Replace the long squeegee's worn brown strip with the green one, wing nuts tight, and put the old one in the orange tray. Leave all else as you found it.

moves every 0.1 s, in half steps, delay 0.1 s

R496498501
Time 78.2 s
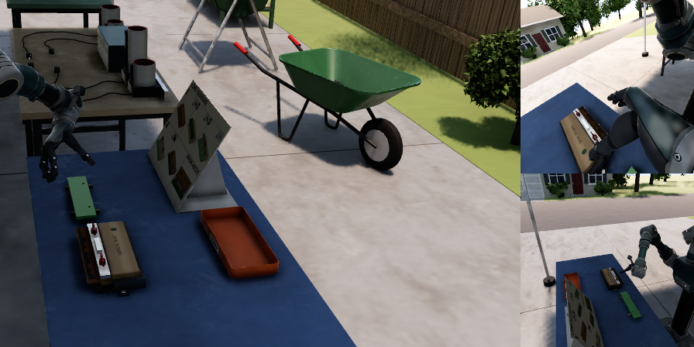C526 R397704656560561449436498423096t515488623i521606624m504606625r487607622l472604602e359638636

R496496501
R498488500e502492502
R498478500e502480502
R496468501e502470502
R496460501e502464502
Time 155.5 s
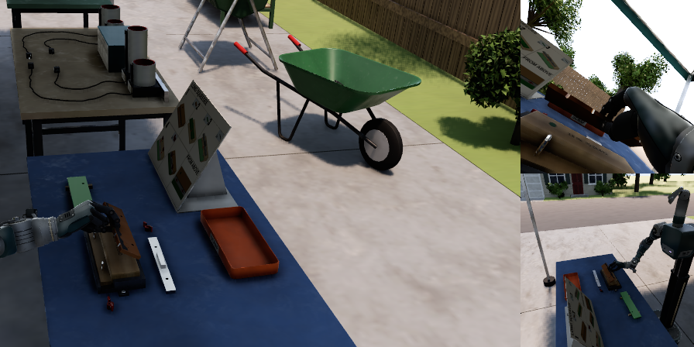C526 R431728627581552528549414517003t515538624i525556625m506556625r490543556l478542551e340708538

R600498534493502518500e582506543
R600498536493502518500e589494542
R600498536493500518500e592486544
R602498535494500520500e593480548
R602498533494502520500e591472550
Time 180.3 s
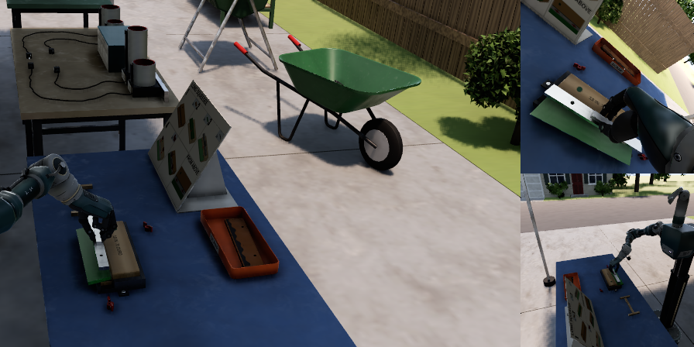C526 R419734623503600502594497533007t516535624i524557625m505557625r490542556l478542551e374680533

R500506500
R496510501
R496510503
R496508503
R496508501
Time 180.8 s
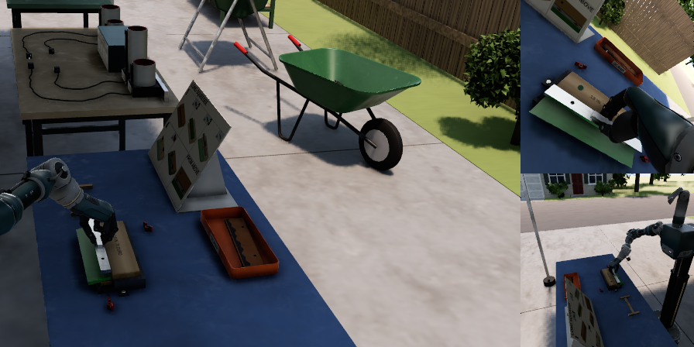C526 R420736623503600502594497535007t516535624i524557625m505557625r490542556l478542551e374680533

R498510500
R498510500
R496510503
R496508503
R498506500500500498500
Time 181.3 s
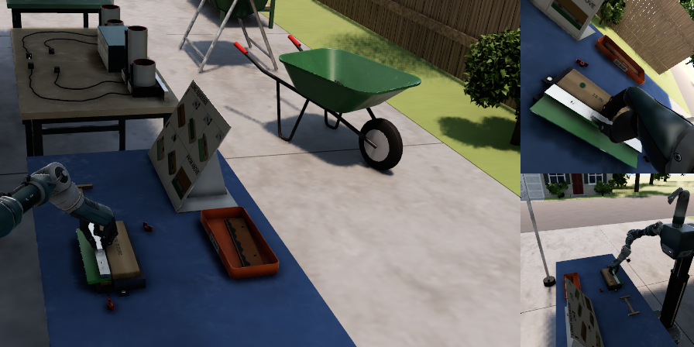C526 R419739623503600502594497534007t516535624i524557625m505557625r490542556l478542551e374681533

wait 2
R498504500t502520492i498490496m500491496r500501500
Rt501507498i499497499m500497499
Rt500499500i500501500m500501500r500499500
R498502500t500499500i500502500m500501500r500499500
Rt500499500i500502500m500502500
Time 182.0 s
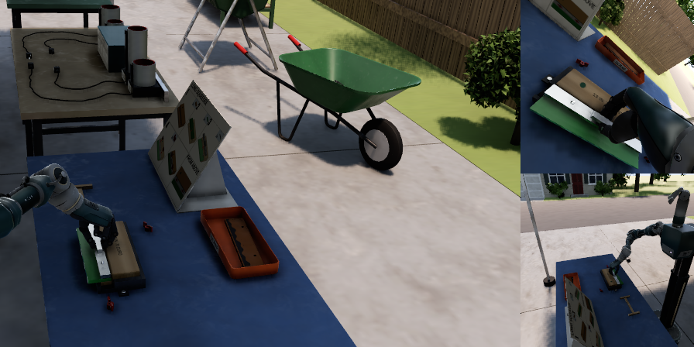C526 R420739623504600502594496534010t515533624i524558625m506558625r490542556l478542551e373682533

R498500500t500498500i500503500m500503500
R498498500t500495499i500508500m500507500r500500501l500499501
R498494500t500491500i500512501m500511501r500498503l500498504
R496482503t500494500m500508500r500499506l500499503
R499468506i500504500m500504500r500499504l501499505
R509464525502494491500r500500503l501499504e514492508
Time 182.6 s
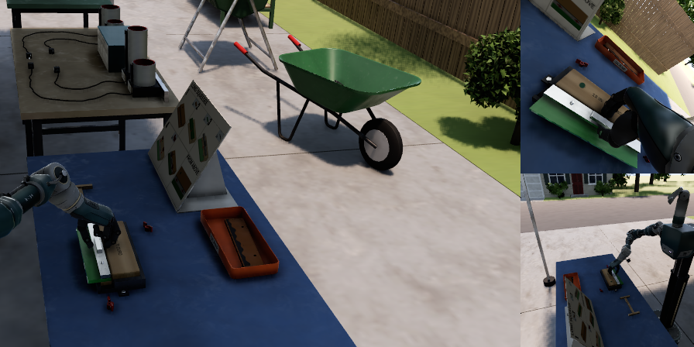C526 R420738623503600502594496534028t515525624i524569625m506568625r490540559l478540554e374681533

R523470546505490485500i500499500r500500502l501499504
R533480567508486478500m501500500r500500502l500500502
R542488580508482476500r500500502l500500502
R545492587505480483500r500500502
R548496591502480491500r500500502
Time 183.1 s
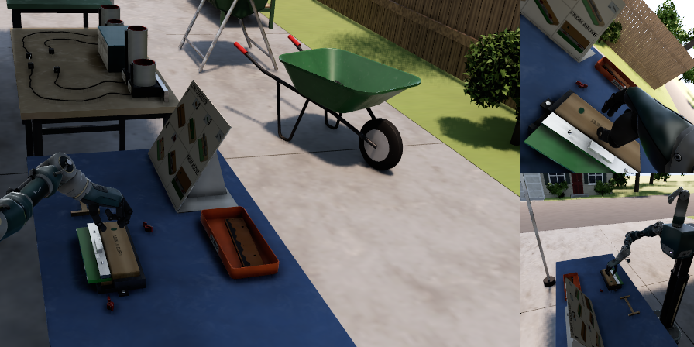C526 R427732636517598507588482543029t515525624i524569625m506569625r490540564l478539559e379685541

R550500592497480505500
R551504588490480514500e561496586
R545506577489484516500e556486581
R534512563491488516500
R522522543494490513500
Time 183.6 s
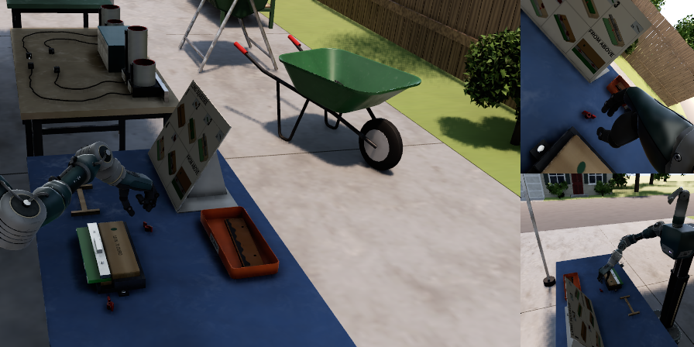C526 R441732659510599505580489559029t515525624i524569625m507569625r490540566l478539560e392688562

R515528528495494507500
R507532513498498502500
R499532506
R496522499500500500500
R498506500
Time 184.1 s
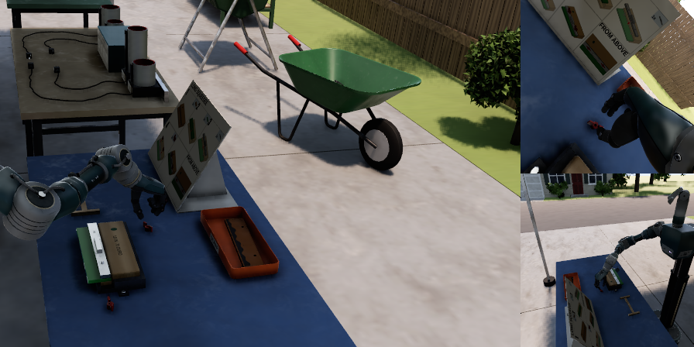C526 R444740666503600502578496563029t515525624i524569625m507569625r490540566l478539560e395689571

hold
hold
R496512501500496500500
R496526499500492500500
R495532497500492500500
